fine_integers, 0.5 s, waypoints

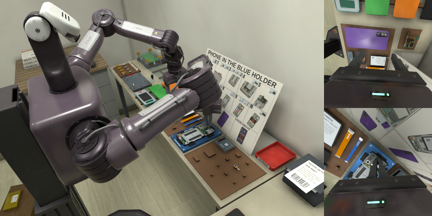R 551 -3 46, 0 -1 -100, 71 -70 1, 5. L 527 223 96, 0 0 -100, 100 0 0, 81. Base. Camera 75 -651 723, 31 75 -58, 88 -45 -11
55087,-256,4567,28902,12051,-12,497,52710,22328,9610,-22208,-22175,54,8100,0,0,0

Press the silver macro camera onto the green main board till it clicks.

55526,2193,4219,28931,12065,75,576,52713,22275,9642,-22202,-22169,48,8100,5,-3,-2
